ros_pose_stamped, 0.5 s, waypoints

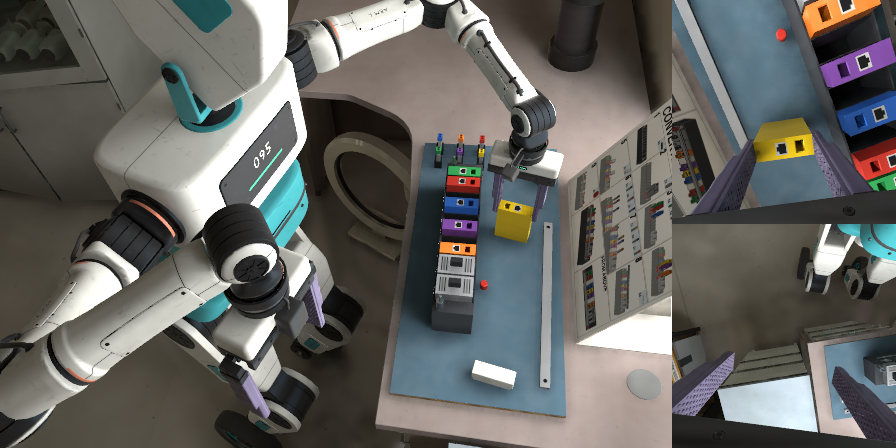R 360 -275 412, 0 0 -100, 0 100 0, 128. L 490 331 101, 0 0 -100, -100 -7 0, 69. Base. Camera 658 -513 1138, -38 50 -78, 87 48 -11
right_pose: {position: {x: 0.3601, y: -0.2750, z: 0.4124}, orientation: {x: 0.000, y: 1.000, z: 0.000, w: 0.000}}
right_gripper: {position: 0.1280}
left_pose: {position: {x: 0.4898, y: 0.3312, z: 0.1012}, orientation: {x: 0.733, y: -0.680, z: -0.001, w: 0.001}}
left_gripper: {position: 0.0695}
base: {forward: 0.0000, left: 0.0000, turn_left: 0.000}

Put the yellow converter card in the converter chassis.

right_pose: {position: {x: 0.3603, y: -0.2750, z: 0.4122}, orientation: {x: 0.000, y: 1.000, z: 0.000, w: 0.000}}
left_pose: {position: {x: 0.4764, y: 0.3222, z: 0.1960}, orientation: {x: 0.582, y: -0.813, z: -0.001, w: 0.001}}
left_gripper: {position: 0.0564}
